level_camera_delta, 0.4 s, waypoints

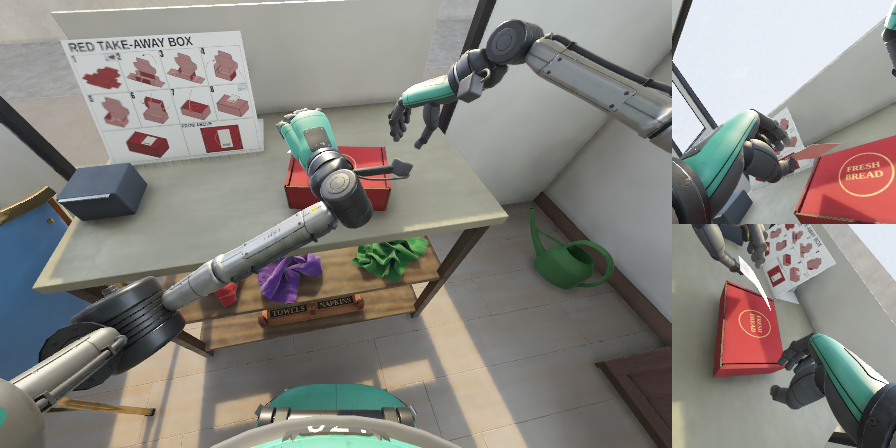R 156 312 477, -1 100 7, -82 -5 57, 32, tips 15 23 125, 21 70 125, 5 70 125, -12 71 122, -27 73 109. L -54 284 426, -29 66 69, 25 75 -61, 19, tips 15 -28 125, 21 -62 126, 4 -62 126, -13 -63 121, -28 -65 109. Base. Head 0 45. Camera 1286, 0 79 62, 100 0 0

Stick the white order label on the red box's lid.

R458509528497490496499t500500500l500500500 L565515524515490505501t500500500r500500500l500500500 B500500500
